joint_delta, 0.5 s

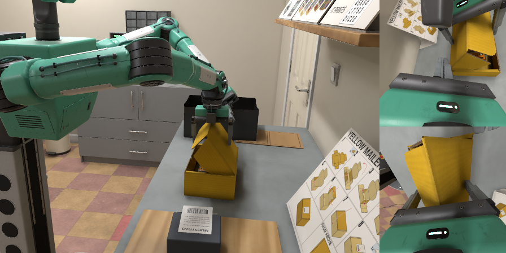R joints 103 7 -110 85 103 -72 -16, 592 62 142, 4 0 -100, 100 0 4, 110. L joints 117 48 -138 104 5 16 42, 649 165 192, 38 -77 -51, -78 2 -62, 1. Torso joints 667. Base. Camera 672 -1046 565, -13 94 -32, 99 15 2

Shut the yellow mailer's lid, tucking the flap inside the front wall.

R503498486522463526544499 L441478550567515387472499 B500500500
